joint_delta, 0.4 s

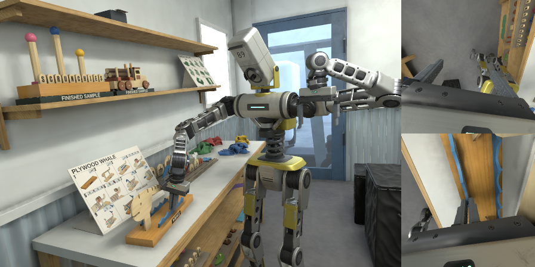R joints 71 17 -88 60 -117 82 22, 559 -155 62, 10 -21 -97, 40 -89 23, 5. L joints 163 85 -124 130 -58 115 -129, 248 328 390, 0 0 -100, 0 -100 0, 110. Torso joints 475. Base. Camera 1206 691 553, -70 -69 -18, -69 72 -9

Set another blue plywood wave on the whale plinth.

R500501500502500501501510 B500500500
